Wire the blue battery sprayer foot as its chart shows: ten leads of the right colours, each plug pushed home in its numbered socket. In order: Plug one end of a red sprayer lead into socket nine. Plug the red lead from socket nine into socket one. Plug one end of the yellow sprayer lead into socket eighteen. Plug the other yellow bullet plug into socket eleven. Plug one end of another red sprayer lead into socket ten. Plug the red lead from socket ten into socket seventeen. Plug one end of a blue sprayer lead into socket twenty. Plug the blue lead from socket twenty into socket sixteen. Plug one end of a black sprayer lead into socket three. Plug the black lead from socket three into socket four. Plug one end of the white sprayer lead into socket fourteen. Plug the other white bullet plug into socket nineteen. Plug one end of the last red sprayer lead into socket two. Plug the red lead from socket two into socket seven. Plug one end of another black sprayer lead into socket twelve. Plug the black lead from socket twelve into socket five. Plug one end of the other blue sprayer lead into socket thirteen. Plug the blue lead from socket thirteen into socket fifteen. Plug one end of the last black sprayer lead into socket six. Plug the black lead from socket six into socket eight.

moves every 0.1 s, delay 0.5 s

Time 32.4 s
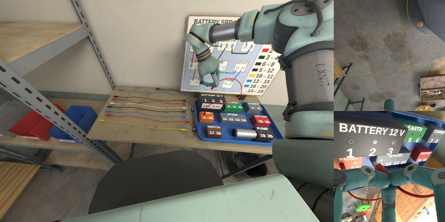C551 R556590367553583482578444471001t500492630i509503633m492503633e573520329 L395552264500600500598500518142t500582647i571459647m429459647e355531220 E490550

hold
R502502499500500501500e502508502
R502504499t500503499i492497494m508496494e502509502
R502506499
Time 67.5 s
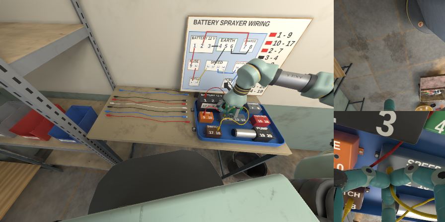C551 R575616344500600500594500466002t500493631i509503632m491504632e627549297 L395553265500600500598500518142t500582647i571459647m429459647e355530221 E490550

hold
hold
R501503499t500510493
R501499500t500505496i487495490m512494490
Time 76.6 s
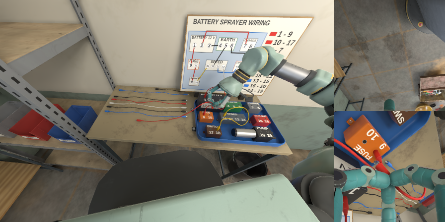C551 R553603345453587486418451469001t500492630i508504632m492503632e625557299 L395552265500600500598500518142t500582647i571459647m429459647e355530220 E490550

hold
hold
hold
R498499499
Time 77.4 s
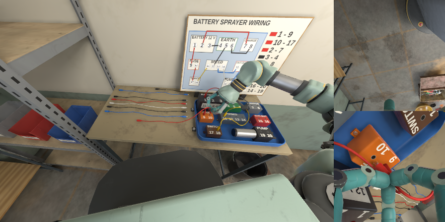C551 R554611345450585485420448470001t500492631i508504633m491503633e626560297 L395552264500600500598500518142t500582647i571459647m429459647e355530220 E490550

hold
R500501499498499501500
R500504499497499502500i494498496m506498496
R500505500496499502500
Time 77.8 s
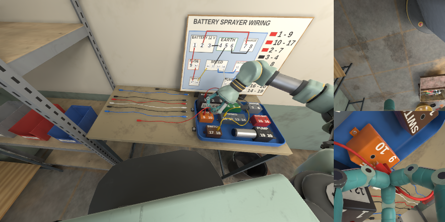C551 R554611345450585485420448470001t500492631i508504633m491503633e626560297 L395552264500600500598500518142t500582647i571459647m429459647e355530220 E490550

R501505500
R500505499
R501504499
R501504499
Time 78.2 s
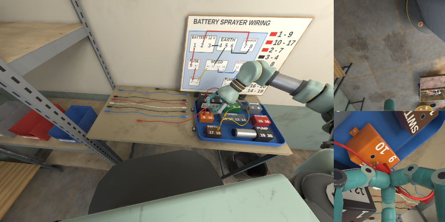C551 R554611345450585485420448470001t500492631i508504633m491503633e626560298 L395552264500600500598500518142t500582647i571459647m429459647e355530220 E490550

hold
R502502499t500502500m507498496
R503502500t500502499i493497495m507497495
Rt500503498i492496494m508496494
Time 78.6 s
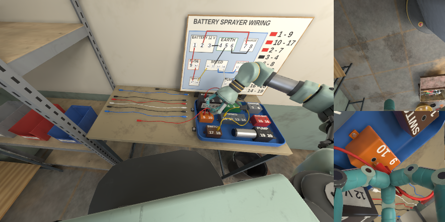C551 R554613345449584482421445471001t500492631i508504633m491503633e625561298 L395552264500600500598500518142t500582647i571459647m429459647e355530220 E490550

R504501501t500503499
R505501500
R505501501
R506502500
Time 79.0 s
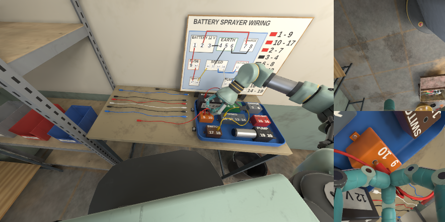C551 R554614345449584482421445471001t500493630i508504633m491504633e625561299 L395552264500600500598500518142t500582647i571459647m429459647e355530220 E490550

R505502500
R504502500502500496500
R503502500503500492500e498493504
R501502499505500487500
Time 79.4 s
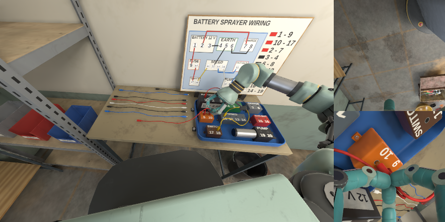C551 R555614345449584482421445471001t500493630i508505633m492504633e625561299 L395552265500600500598500518142t500582647i571459647m429459647e355530220 E490550

R500502499506500483500
R499501498507500481500
R500501498507500479500
R500502498507500478500
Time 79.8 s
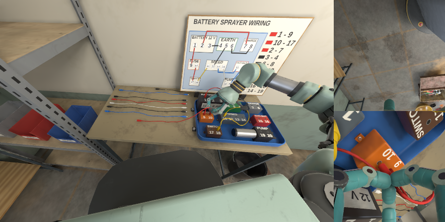C551 R556614346449584482421446471001t500494630i508505633m491504633e626561298 L395552265500600500598500518142t500582647i571459647m429459647e355530221 E490550

R500502498508500477500
R500502498509500476500
R499502498509500477500
R500502499506500483500
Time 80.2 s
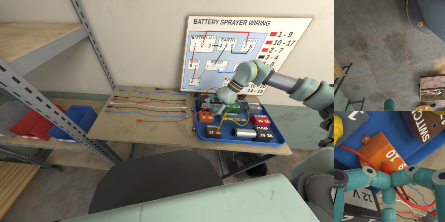C551 R556615346462592487414460468001t500494631i508505632m491504633e624558300 L395552265500600500598500518142t500582647i571459647m429459647e355530221 E490550

R501502499504501490500
hold
hold
R502502499500500499500
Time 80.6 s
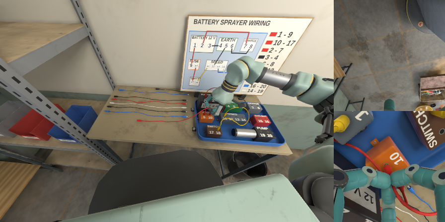C551 R556615346485599495407484466001t500493631i508505632m491504632e621555305 L395552265500600500598500518142t500582647i571459647m429459647e355530221 E490550

hold
hold
hold
Rt500507495i487493491m513494491
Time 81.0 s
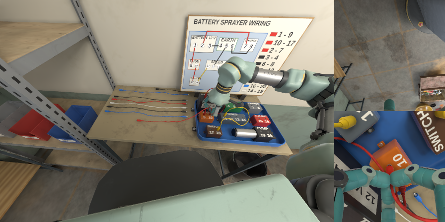C551 R556615346499600500406499466002t500493631i509504632m491503632e617553309 L395552265500600500598500518142t500582647i571459647m429459647e356530221 E490550

R502503499t500510492i482491486m518491486
R503505499i482490485m519491485
R503506499t500511492
R503508499
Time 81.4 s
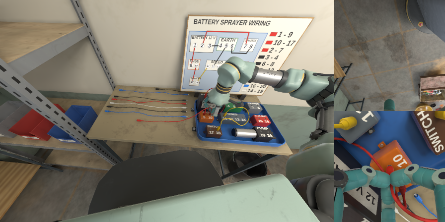C551 R556615346500600500406500466002t500493631i508504632m491503632e617553310 L395552265500600500598500518142t500582647i571459647m429459647e355530220 E490550

R504510499
R504511499
hold
R503508499
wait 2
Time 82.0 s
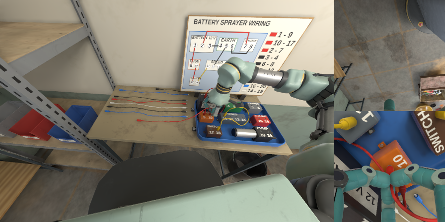C551 R557615346500600501406500466001t500493631i508504632m491503632e617554310 L395552265500600500598500518142t500582647i571459647m429459647e355530221 E490550

R501503499
R500499499t500505495i488494490m513494490
R500498499t500496499i499500497m502501497
R500497500t500489501i507505500m494506500
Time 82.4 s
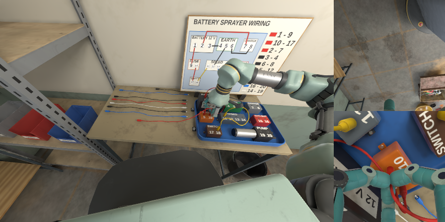C551 R557616346500600501406500466001t500493631i509504632m491503632e618554310 L395552265500600500598500518142t500582647i571459647m429459647e355530221 E490550

R500496499t500488502i508506501m492507501
R500492499i509507502m490507502
R504481500i504503501m494504501
R509467503t500499500
R517450506
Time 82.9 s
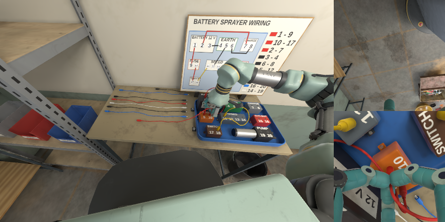C551 R556616345500600500406500466002t500492630i509504631m491503631e617554309 L395552265500600500598500518142t500582647i571459647m429459647e355530220 E490550

R519440507500497501500m501499500
R508435504501484503500
R489438501502468506500
R464454498504455508500
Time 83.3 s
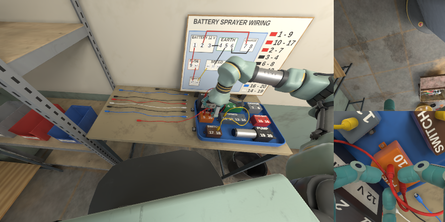C551 R557613346500600500406500466024t500481633i517510633m482510633e617553309 L395552264500600500598500518142t500582647i571459647m429459647e355530220 E490550

R446474496505449510500
R435496496507447510500
R431511495508447510500e473506527
R431520495511447510500
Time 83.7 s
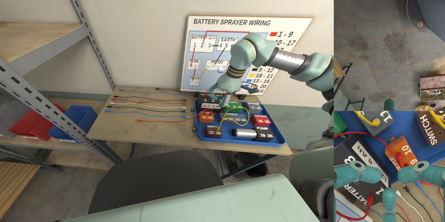C551 R561595348498600501409499459023t500480633i517510633m483510633e619545307 L395552264500600500598500518142t500582647i571459647m429459647e355530220 E490550

R432523495512448510500
R432525495514449509500
R432526495515449509500
R432527495517450509500
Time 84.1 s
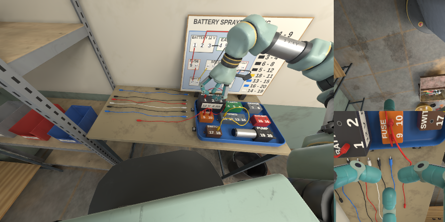C551 R545587347487599502443495418023t500481633i517510633m483510633e614541311 L395552264500600500598500518142t500582647i571459647m429459647e355530220 E490550

R433527495518450509500
R433526495520450509500
R433526495521451508500
R433526495523452508500
